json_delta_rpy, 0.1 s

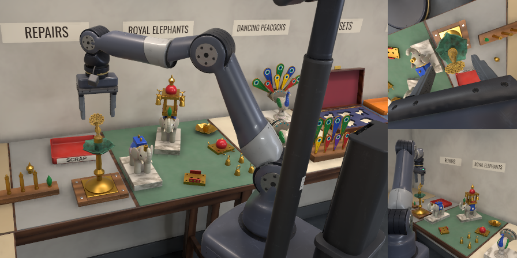R 563 228 281, 0 0 -100, 38 93 1, 76. Base. Camera -399 838 807, 61 -66 -45, -70 -71 8

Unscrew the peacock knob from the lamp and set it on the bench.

{"arm": {"position": {"x": 0.2, "y": 0.1, "z": -16.8}, "grip": 0.47}}
